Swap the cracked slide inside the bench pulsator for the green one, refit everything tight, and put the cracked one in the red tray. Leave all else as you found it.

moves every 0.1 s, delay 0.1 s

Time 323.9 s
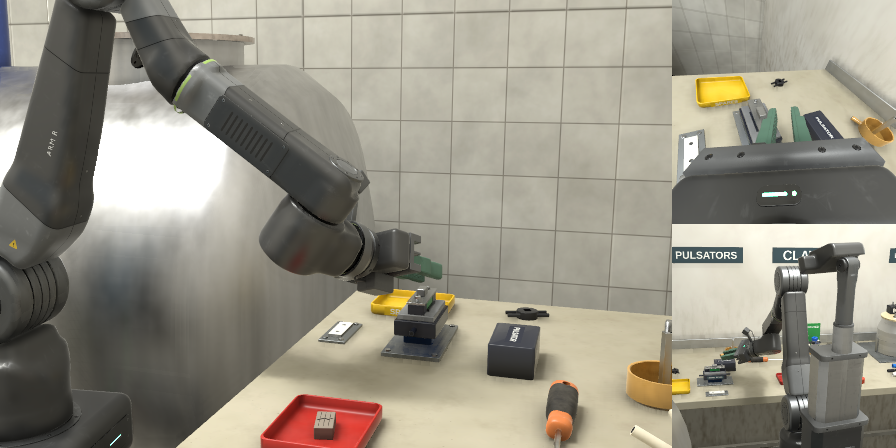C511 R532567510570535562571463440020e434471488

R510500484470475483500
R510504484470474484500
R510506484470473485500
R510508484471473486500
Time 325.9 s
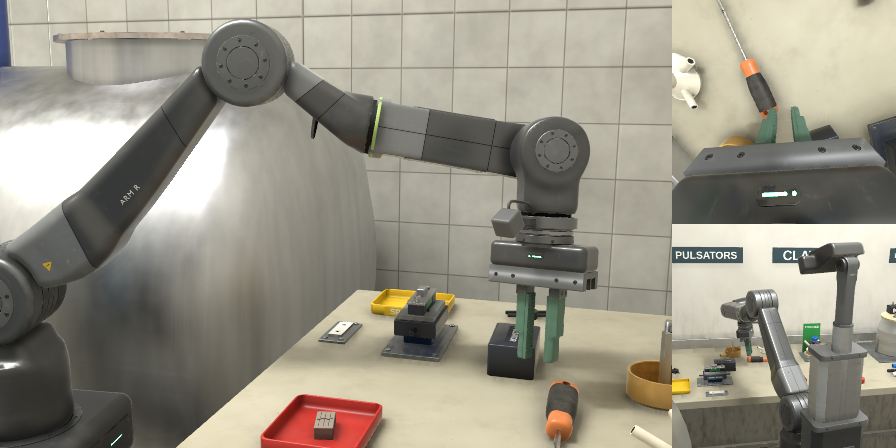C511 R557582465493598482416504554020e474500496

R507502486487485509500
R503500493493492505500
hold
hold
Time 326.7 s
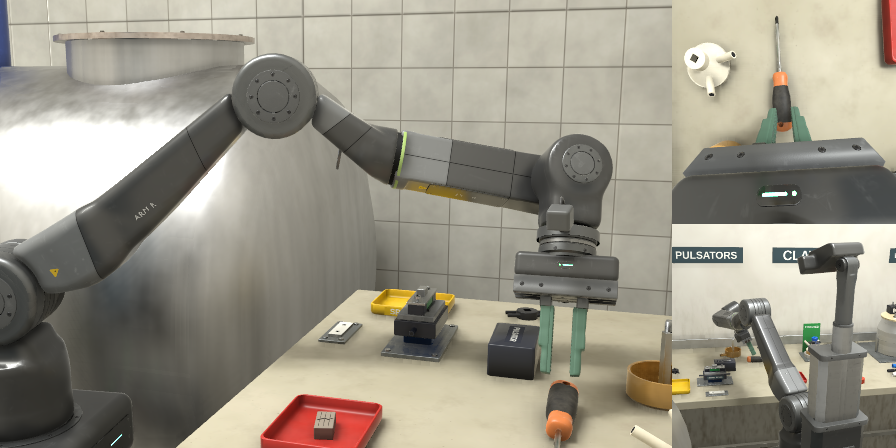C511 R561583459487591460405500530020e480508498

R501517498500501500500
R501519499
R500517499500501500500
R499512500
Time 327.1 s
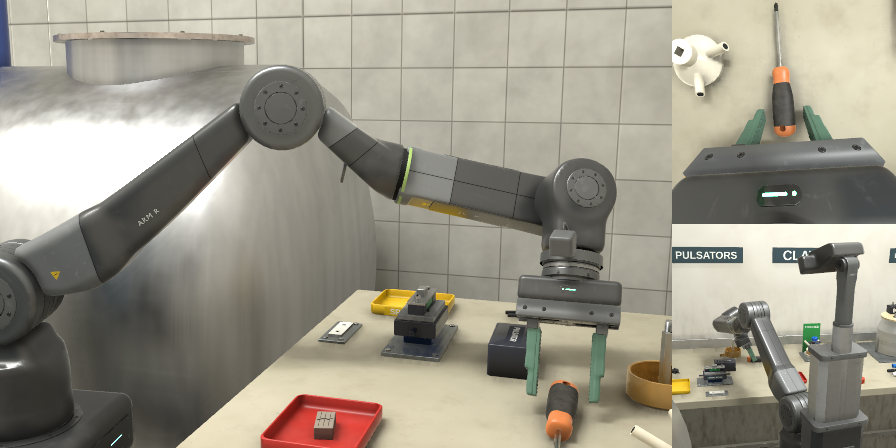C511 R562591458486590460405500531055e483511498

R499506500
hold
hold
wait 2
R499499500500500499461
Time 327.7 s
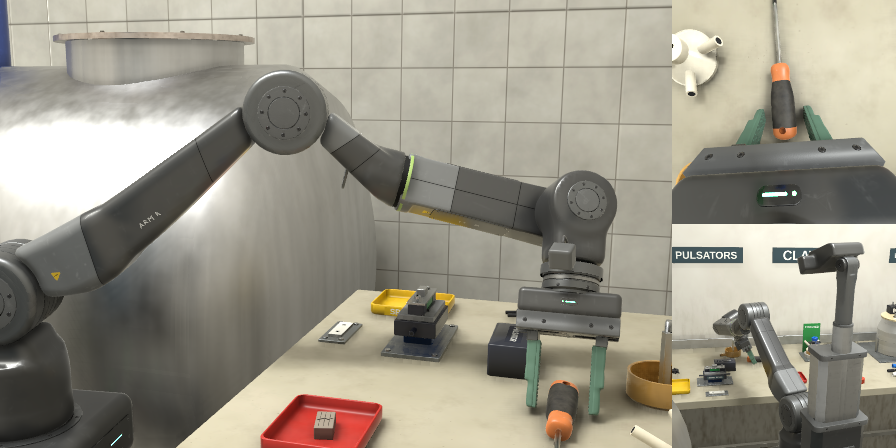C511 R562593458486590460405500532055e483512498

hold
R499499500500500500500
hold
hold
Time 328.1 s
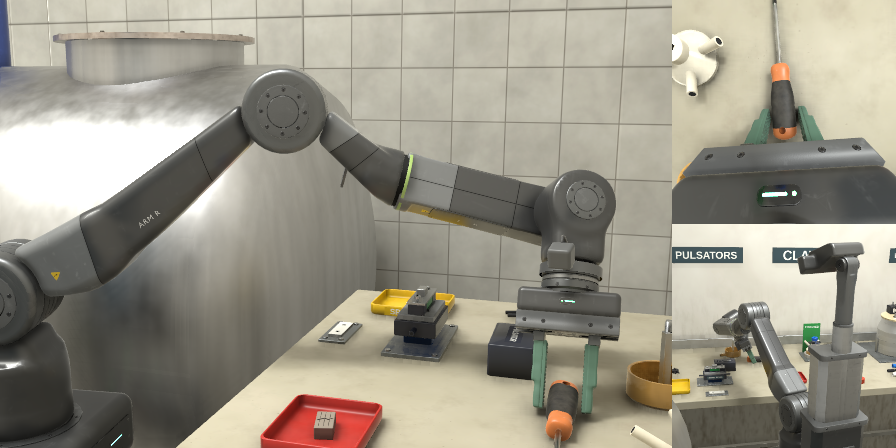C511 R562593458487591460405500532033e483512498

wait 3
R499489500
R498476500502500498500
R497462501511500493500
R495452502522499487500
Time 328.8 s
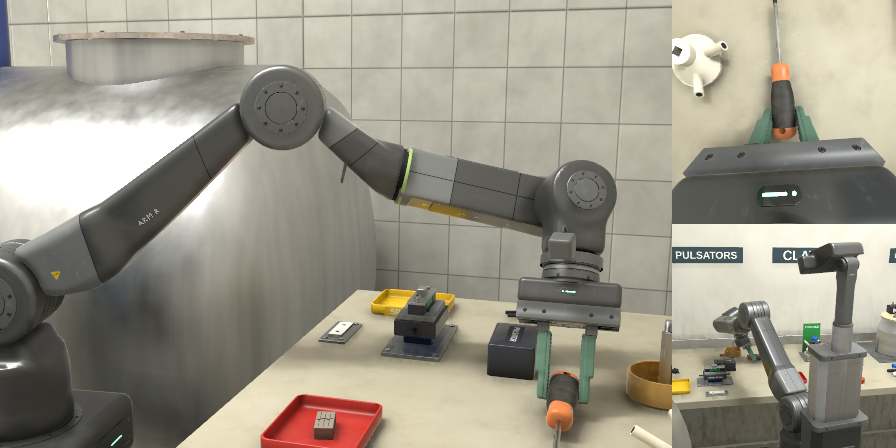C511 R561589458487591461405501532032e482510498

R493445502532498478500
R491442503539499471500
R490443503541502467500
R490449502541506465500
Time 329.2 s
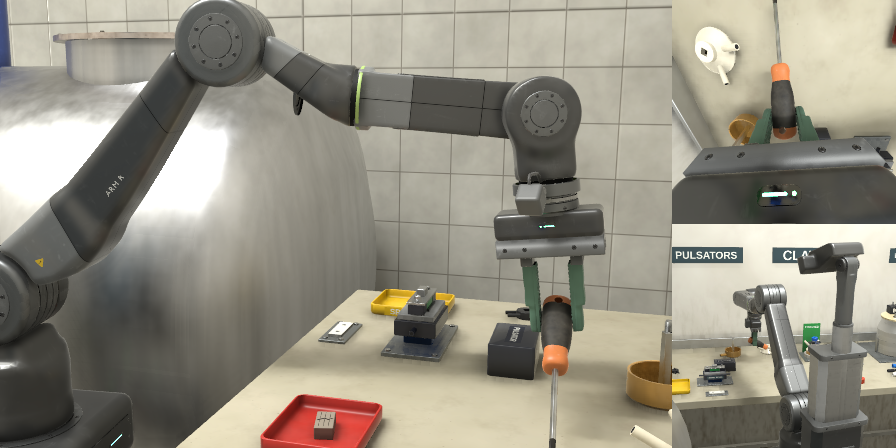C511 R559567459517598504407515534032e463490488

R490459500539511466500
R489469497537516468500
R488481494535523472500
R487489491533528476500
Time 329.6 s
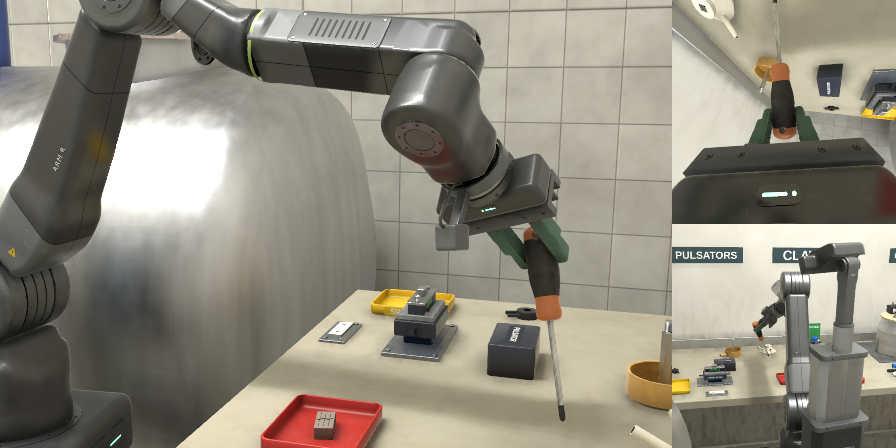C511 R554548459569555546431531566032e439475476

R487496489530531481500
R487501487526531486500
R489503489520526492500
R491503493513518496500
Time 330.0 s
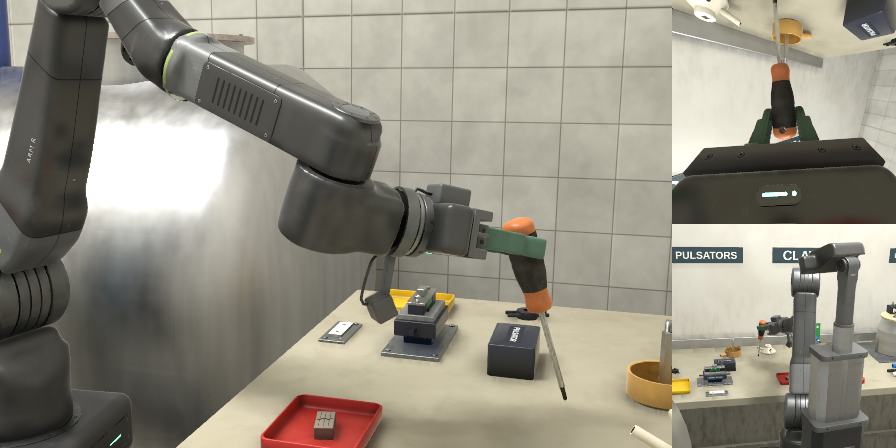C511 R550547455594520527470511595032e433473475

R495501497506509498500
hold
R499499501501500500500
hold
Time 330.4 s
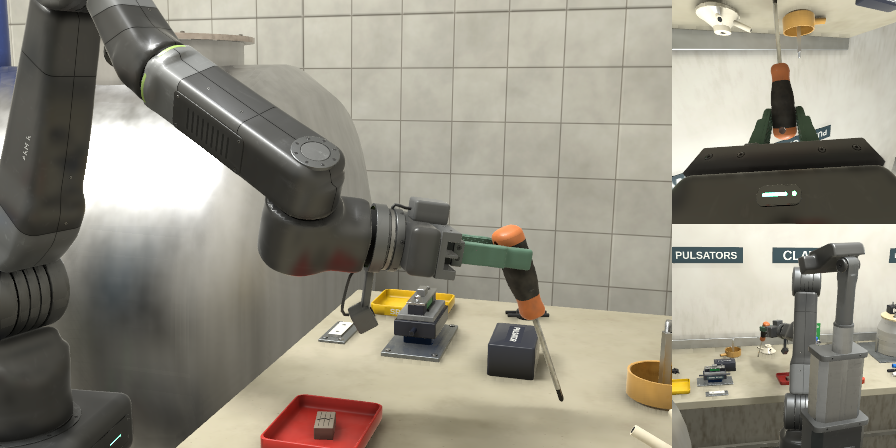C511 R548548452598514513487501599032e431472475

hold
hold
hold
R500507501
R499515501499500502500
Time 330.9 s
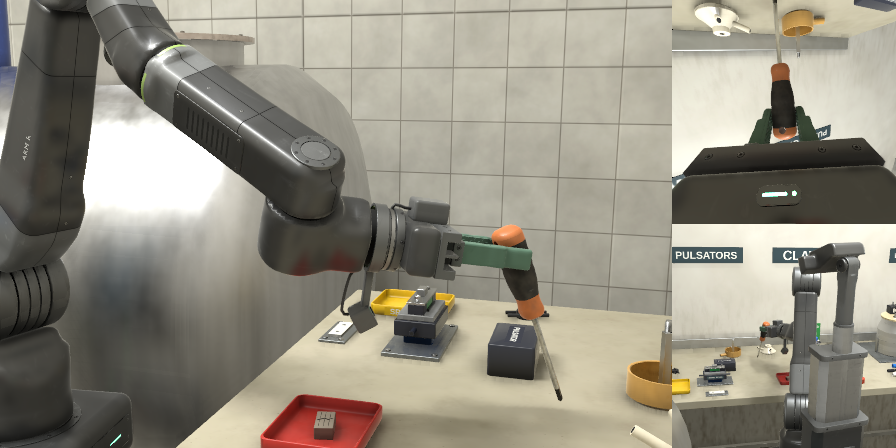C511 R548548452598514513487500599032e431472475

R491520500499499509500
R481519500498499516500
R474519498497500522500
R472524496496501526500
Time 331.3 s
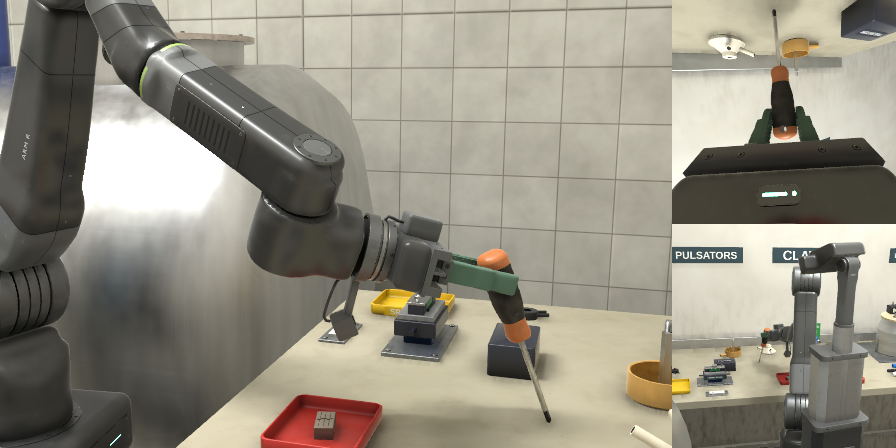C511 R543556452595529514485499599033e430472476

R474521496496501524500
R475522496497501522500
R479520496497501519500
R484516497497501515500
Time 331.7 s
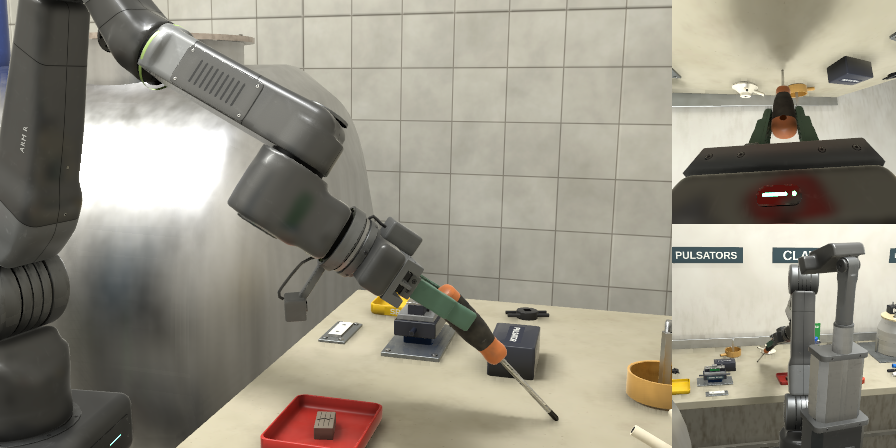C511 R532565451581558512486499599032e425469482

R490510499497501509500
hold
R498503500
R499502500500500503500
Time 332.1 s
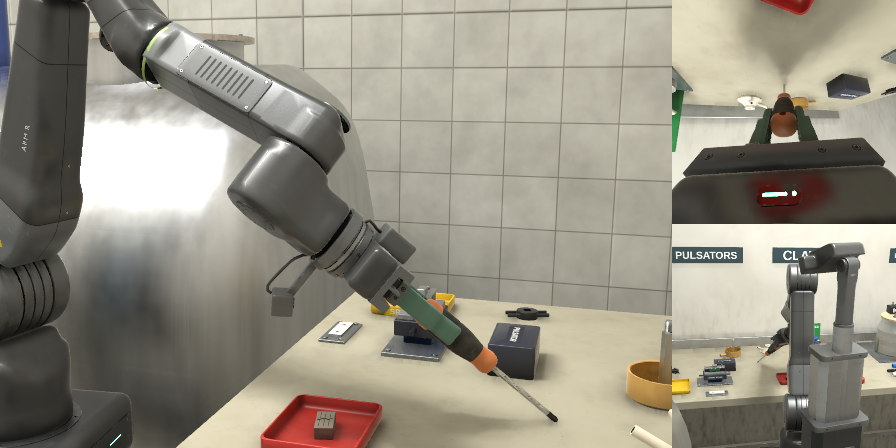C511 R529568450576565510487500599031e425468484

hold
hold
R498492501499499503500
R498481505496495503500
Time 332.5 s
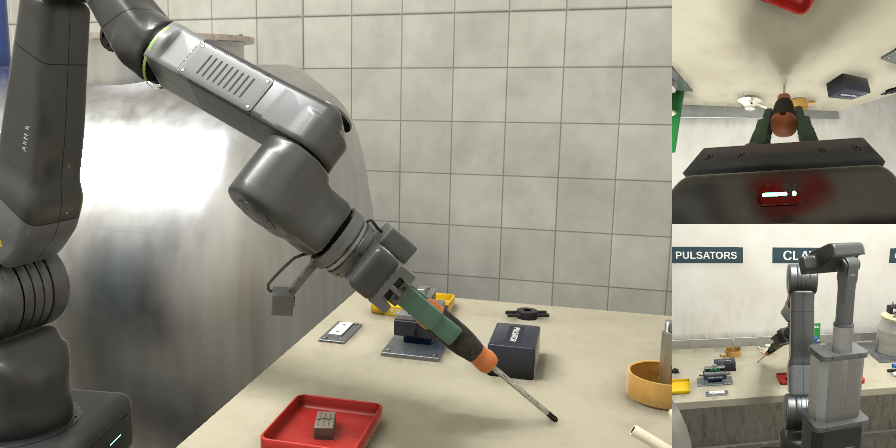C511 R529567450575565510487500599031e425468484

R500473519488481502500
R500471532480467501500
R500471539474458501500
R499471543472454500500
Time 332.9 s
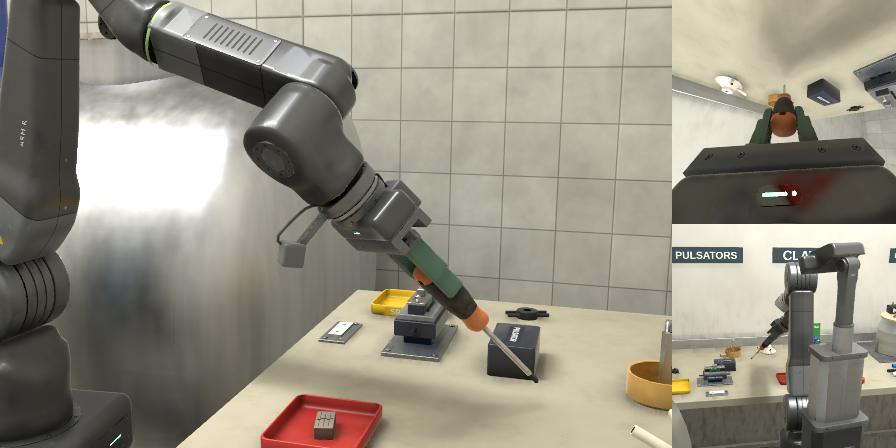C511 R529555462565573521446524581031e419466490

R499472543472452500500
R499472542473452500500
R499472541474451500500
R498472541474451499500
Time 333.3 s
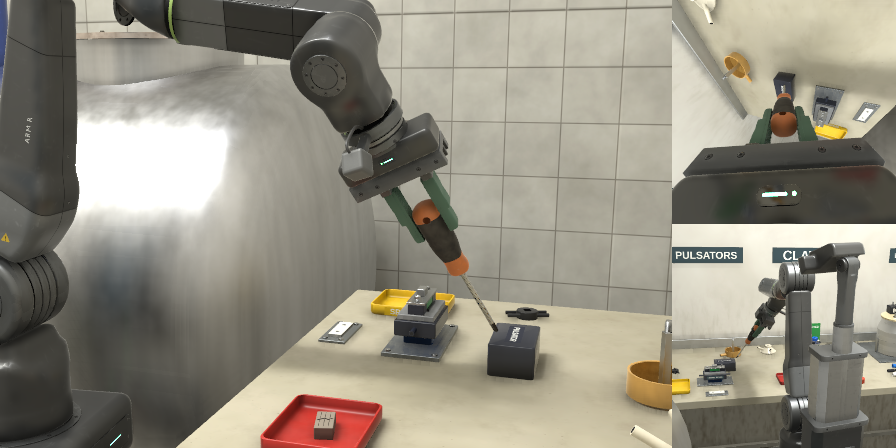C511 R528545478548583529412543520031e418465493

R498472541475451500500
R498473541476450501500
R499480541477450503500
R498487540478450506500
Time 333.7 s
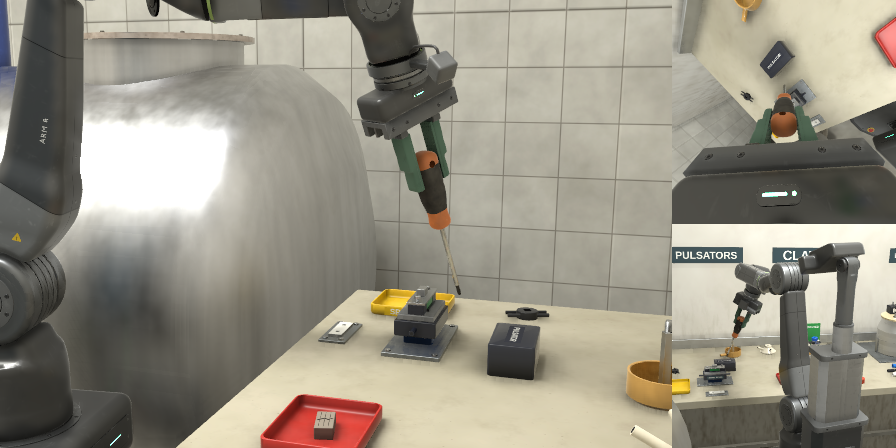C511 R528533495526594523428535440031e421466498

R498494538480453508500
R498498534483458509500
R498500525488469508500
R499500516492480506500
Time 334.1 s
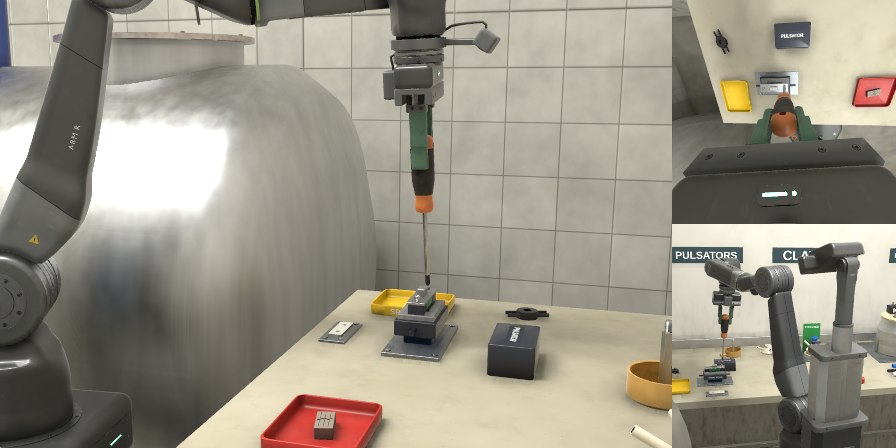C511 R527531511504600505481505402031e431469506

R499500507496490504500
hold
hold
R498498499501500499500
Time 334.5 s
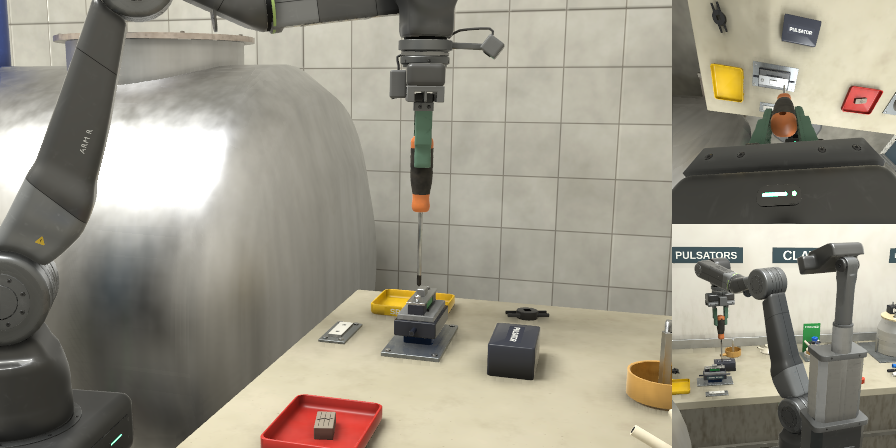C511 R527531514498600499494499400031e435471510

hold
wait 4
R499499499
hold
hold
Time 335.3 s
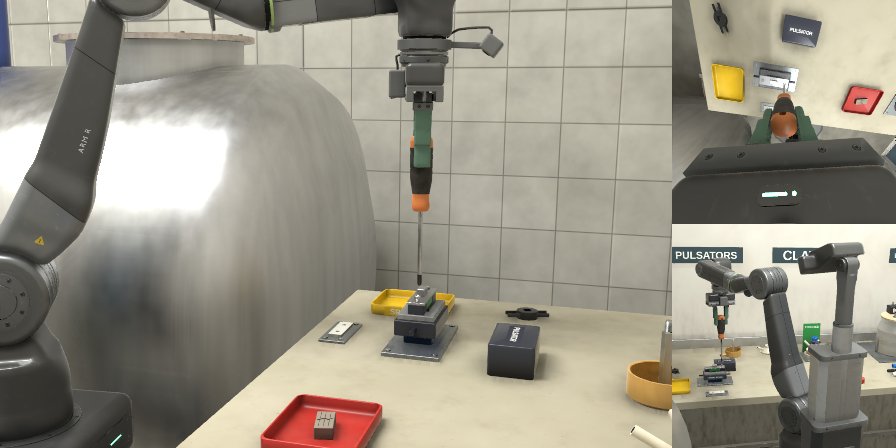C511 R527531514499600500494500400031e435471510

hold
R497504499
R496509499
R497510499
R499507500500504500500
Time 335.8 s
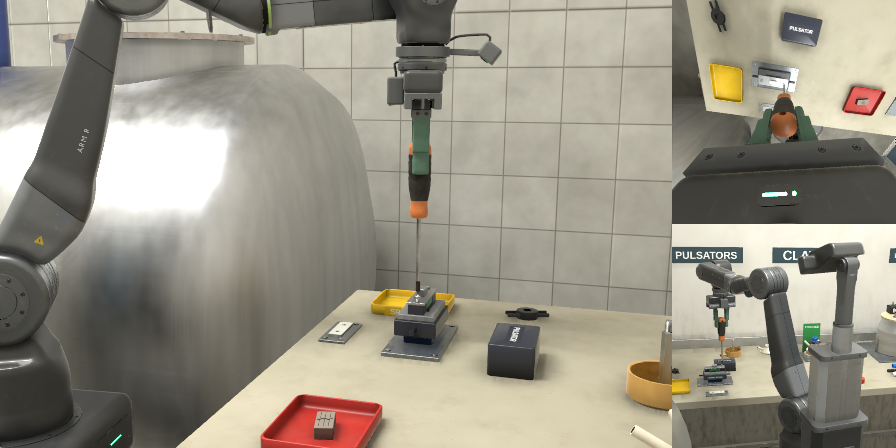C511 R527534514499600500494500400031e435471509

R499504500500524500500
R499501500500545500500
R499502499500555500500
R500502499500557500500
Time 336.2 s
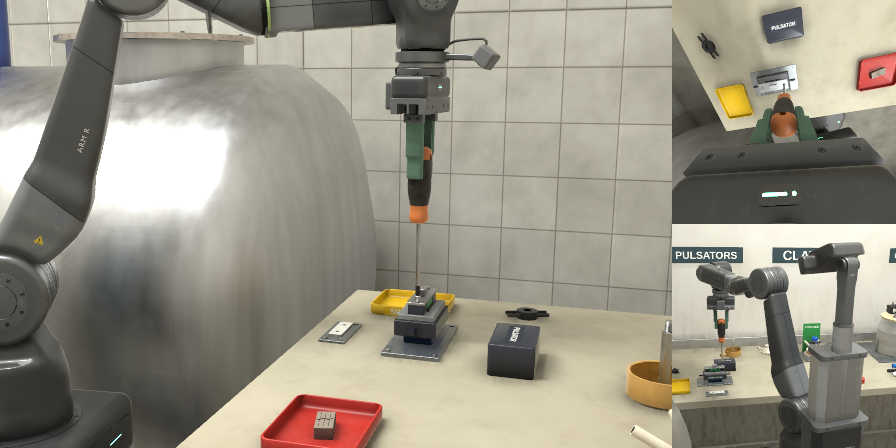C511 R527535514499600501442500418031e435471509

R500501499500558500500
R499501499500558500500
R499501499500557500500
R499501499500557500500
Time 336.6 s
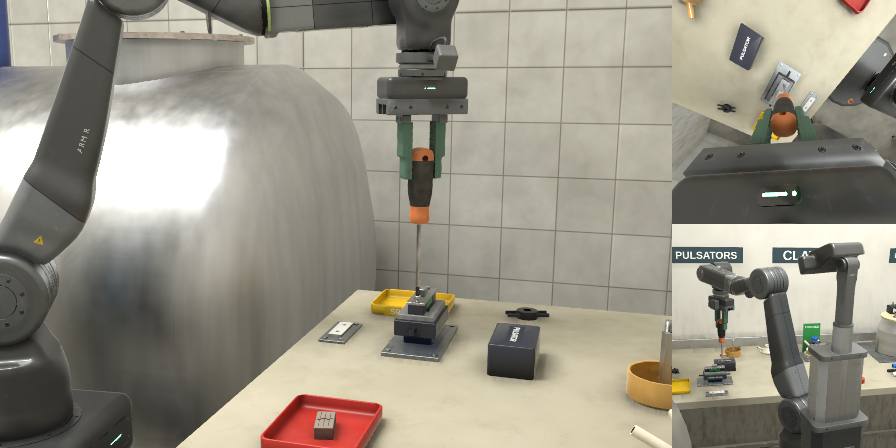C511 R527535514500600501402500480031e435471509

R499501499500558500500
R499501499500558500500
R499501499500557500500
R499501499500557500500
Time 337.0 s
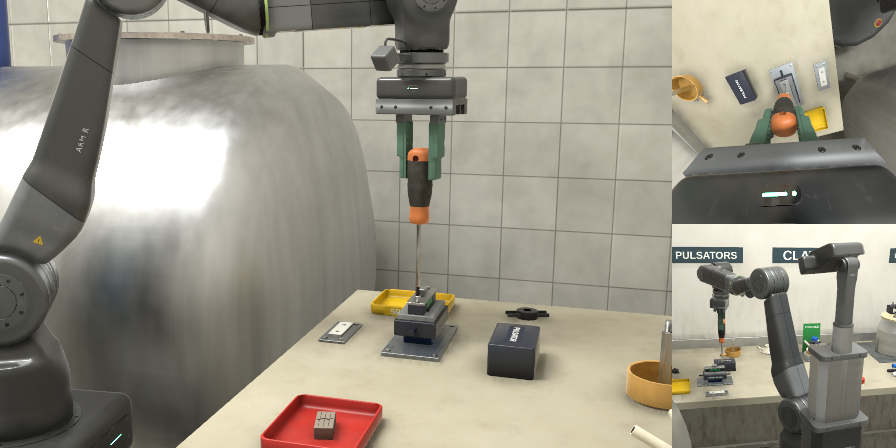C511 R527535513500600501421500561031e434471509

R499501499500557499500
R498501499500557499500
R499501499500558500500
R499501499500558500500
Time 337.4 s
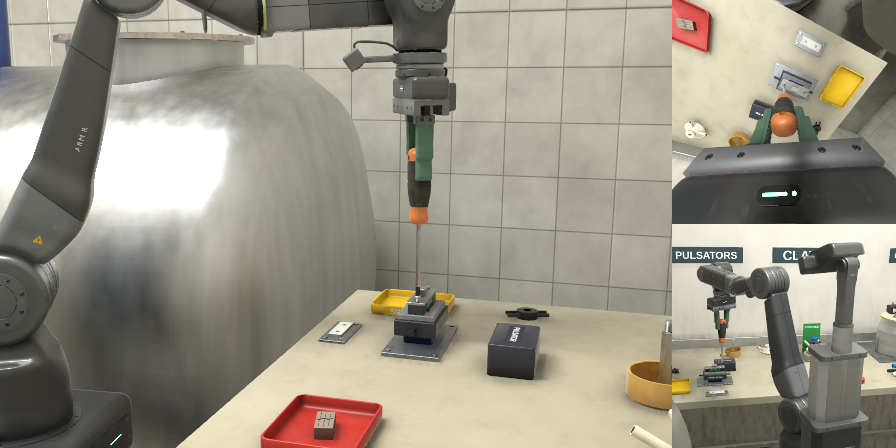C511 R527535513501600500494500600031e434471509

R499501499500557500500
R498501500500557499500
R498501500500557500500
R499501500500557500500
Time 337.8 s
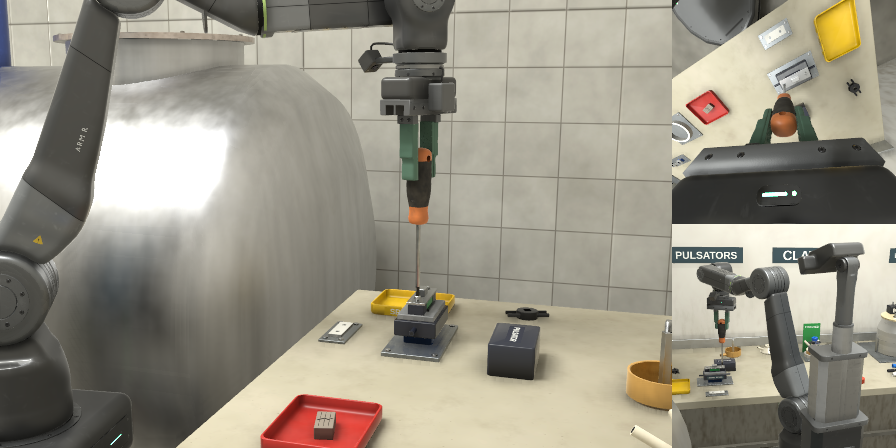C511 R526535513501600499572500570031e434471509

R499501500500557500500
R499501500500554500500
R499501500500534500500
hold
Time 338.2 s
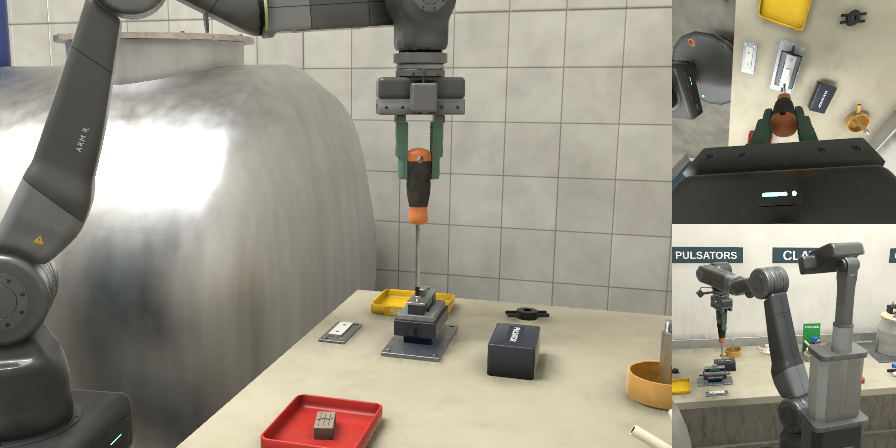C511 R526535513500600499600500498031e434471509

hold
R499500499499500500500
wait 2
R499498499
R499496499500496500500
R499496499500476500500
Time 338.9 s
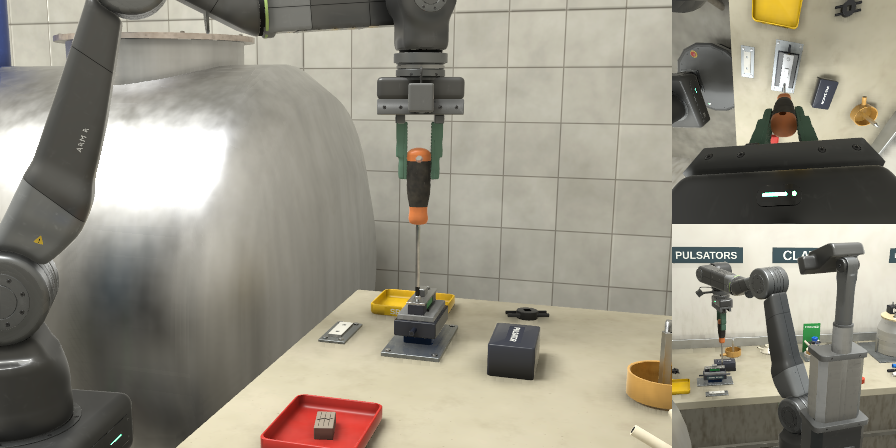C511 R526535513500600499600500494031e434471509

R498497499499455500500
R499498499499445500500
R499499499500443500500
R499499499500443500500
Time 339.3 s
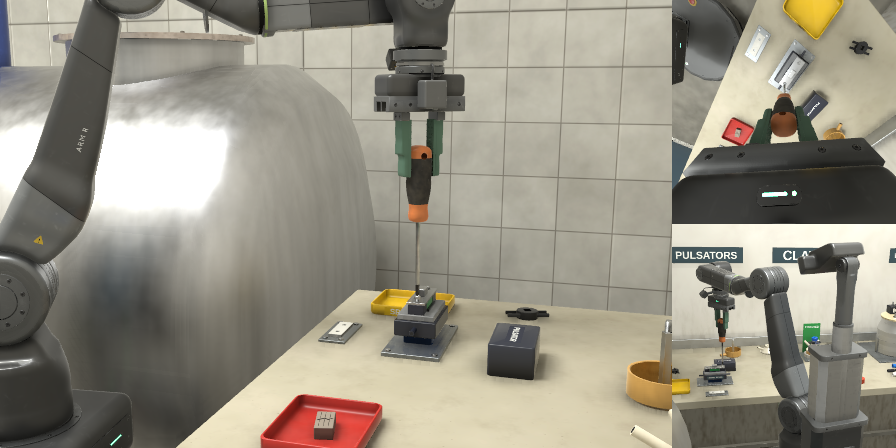C511 R526535513500600498588500548031e434471509

R499499499500443500500
R500499500500443500500
R500499500500443500500
R499499500500443500500
